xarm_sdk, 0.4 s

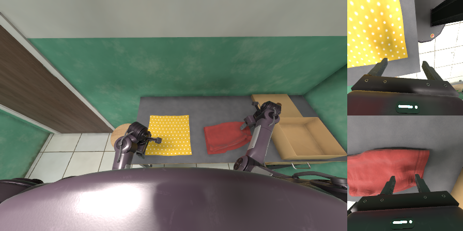R 461 -483 78, -1 6 -100, 13 -99 -6, 54. L 314 158 103, -7 2 -100, -96 25 7, 96. Base. Head 0 58. Camera 123 -2 772, 53 0 -85, 0 -100 0
right.set_servo_cartesian([460.8, -483.1, 77.6, -176.4, 0.3, 7.8])
right.set_gripper_position(417)
left.set_servo_cartesian([314.1, 157.6, 103.3, 175.8, 0.1, -104.6])
left.set_gripper_position(742)
base.move(0.0, 0.0, 0.0)
head.move(0.0, 58.0)

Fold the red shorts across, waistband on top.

right.set_servo_cartesian([465.2, -509.6, 71.7, -177.0, 0.0, 0.2])
left.set_servo_cartesian([314.1, 157.4, 103.3, 175.8, 0.0, -104.6])
base.move(0.0, -0.2, 0.0)
